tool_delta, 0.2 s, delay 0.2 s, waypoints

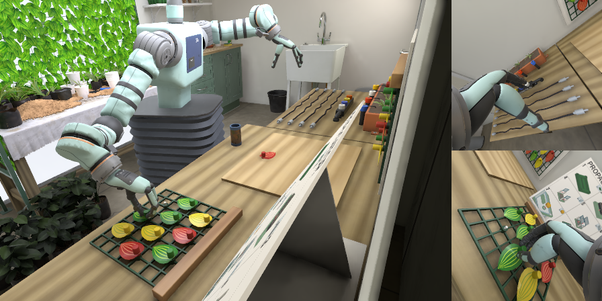R -209 383 485, 5 100 -4, 97 -6 -25, 7, tips 12 29 104, 20 49 105, 5 49 105. L 222 188 1084, 0 100 0, -97 0 23, 81, tips 13 10 103, 18 -89 104, 3 -90 105. Camera 412, -3 45 89, 100 7 0

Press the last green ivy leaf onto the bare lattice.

R501506480500500500516t500489500i500509500m500509500 L500500500500500500500
